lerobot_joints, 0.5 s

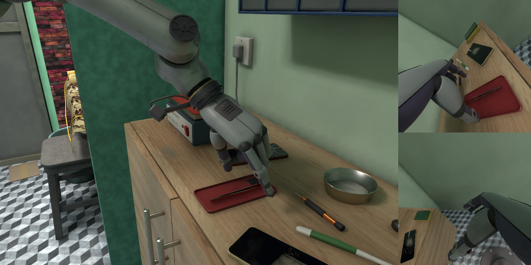R joints -32 18 101 126 -56 -40, 484 -56 246, 44 46 -77, 36 -88 -31, 106, tips 16 -12 136, 28 115 137, 6 116 138, -18 116 134. L joints 10 43 75 19 22 -82, 675 346 50, 29 18 -94, -72 69 -9, 60, tips 17 4 137, 28 -109 139, 6 -36 98, -11 -31 88. Camera 659 -131 337, -14 91 -39, 99 14 -2
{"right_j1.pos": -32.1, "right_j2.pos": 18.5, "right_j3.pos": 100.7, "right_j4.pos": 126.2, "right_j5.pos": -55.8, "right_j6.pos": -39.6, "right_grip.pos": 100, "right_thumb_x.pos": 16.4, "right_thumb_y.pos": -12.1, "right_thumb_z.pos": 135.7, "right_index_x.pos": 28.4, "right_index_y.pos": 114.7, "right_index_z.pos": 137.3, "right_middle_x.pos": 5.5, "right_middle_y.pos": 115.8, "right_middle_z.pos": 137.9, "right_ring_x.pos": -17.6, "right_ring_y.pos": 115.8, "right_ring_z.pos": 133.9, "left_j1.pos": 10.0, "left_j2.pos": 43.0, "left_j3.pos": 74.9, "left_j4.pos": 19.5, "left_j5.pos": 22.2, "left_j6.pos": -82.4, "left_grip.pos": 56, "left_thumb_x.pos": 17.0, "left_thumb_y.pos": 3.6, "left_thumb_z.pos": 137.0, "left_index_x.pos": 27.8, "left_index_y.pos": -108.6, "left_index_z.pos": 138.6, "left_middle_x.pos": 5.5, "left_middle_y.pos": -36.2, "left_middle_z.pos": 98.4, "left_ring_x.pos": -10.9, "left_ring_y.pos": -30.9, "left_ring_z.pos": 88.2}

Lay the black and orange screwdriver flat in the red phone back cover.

{"right_j1.pos": -32.1, "right_j2.pos": 18.5, "right_j3.pos": 100.7, "right_j4.pos": 126.2, "right_j5.pos": -55.8, "right_j6.pos": -39.6, "right_grip.pos": 100, "right_thumb_x.pos": 16.4, "right_thumb_y.pos": -12.1, "right_thumb_z.pos": 135.7, "right_index_x.pos": 28.4, "right_index_y.pos": 114.7, "right_index_z.pos": 137.3, "right_middle_x.pos": 5.5, "right_middle_y.pos": 115.7, "right_middle_z.pos": 137.9, "right_ring_x.pos": -17.6, "right_ring_y.pos": 115.8, "right_ring_z.pos": 133.9, "left_j1.pos": 7.8, "left_j2.pos": 46.6, "left_j3.pos": 68.9, "left_j4.pos": 6.8, "left_j5.pos": 20.5, "left_j6.pos": -51.4, "left_grip.pos": 25, "left_thumb_x.pos": 16.8, "left_thumb_y.pos": -19.8, "left_thumb_z.pos": 136.9, "left_index_x.pos": 25.8, "left_index_y.pos": -87.0, "left_index_z.pos": 138.5, "left_middle_x.pos": 5.5, "left_middle_y.pos": -36.3, "left_middle_z.pos": 97.9, "left_ring_x.pos": -10.9, "left_ring_y.pos": -30.4, "left_ring_z.pos": 87.5}
